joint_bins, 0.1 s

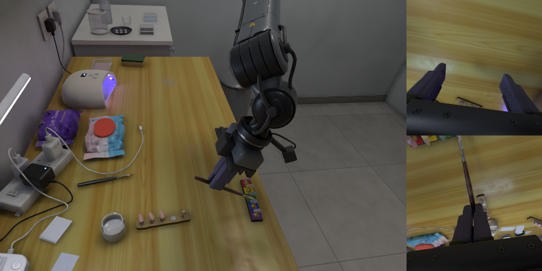R joints 56 43 -96 115 -59 -55 150, 393 -169 104, 39 -2 -92, 5 100 0, 7. L joints -1 3 -14 107 3 -98 12, 434 167 116, 12 0 -99, 0 100 0, 94. Torso joints 497. Base. Camera 512 207 540, -16 -76 -63, -99 16 7

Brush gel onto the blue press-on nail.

128 128 128 129 127 128 129 22 128 128 128 128 128 128 128 255 128 128 128 128
